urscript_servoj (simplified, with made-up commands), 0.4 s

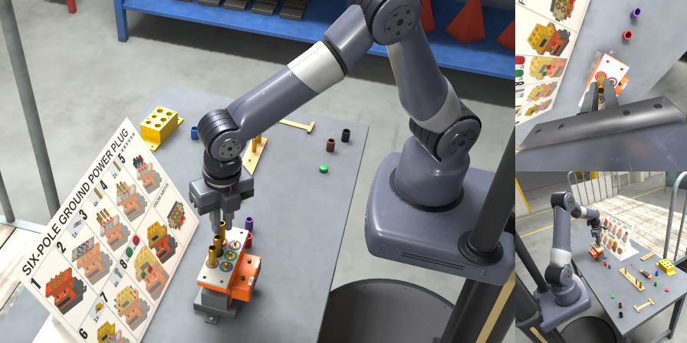R joints -39 39 80 0 61 84, 440 306 986, 0 0 -100, -71 -71 0, 14. Torso joints 541. Base. Camera 187 1100 1893, 17 -72 -68, -96 -27 4
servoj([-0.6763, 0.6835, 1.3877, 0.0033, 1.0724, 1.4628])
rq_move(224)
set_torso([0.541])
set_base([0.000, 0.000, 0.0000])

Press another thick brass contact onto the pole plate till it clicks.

servoj([-0.6760, 0.6959, 1.3979, 0.0032, 1.0501, 1.4626])
rq_move(239)
